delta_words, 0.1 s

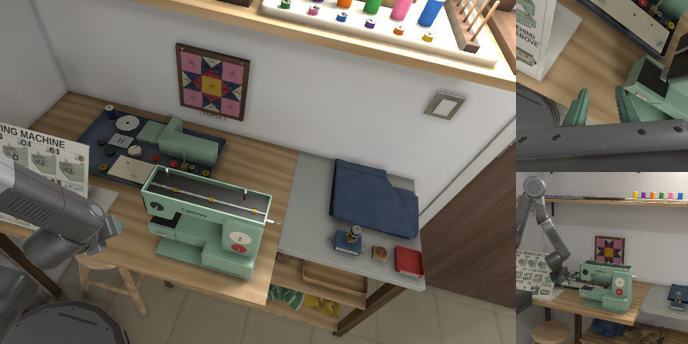R -285 758 401, 11 80 58, 90 -34 29, 37. Base. Camera 892, 9 77 63, 99 -12 0

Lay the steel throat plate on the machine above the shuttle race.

R left 19 up 21 away 35 tipnear 2 ccw 19 tipright 7 open 23 B500500500
